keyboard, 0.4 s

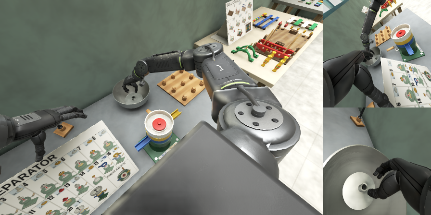R -173 565 510, -1 100 0, -99 -1 12, 35, tips 12 15 105, 20 63 106, 5 63 105, -8 34 55, -18 33 50. L -256 328 135, 0 100 0, -47 0 -88, 81, tips 13 28 92, 18 -106 93, 3 -107 94, -10 -107 91, -25 -101 74. Base. Head -42 55. Camera 1410, 0 82 57, 100 0 0

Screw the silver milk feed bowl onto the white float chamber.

R> f47
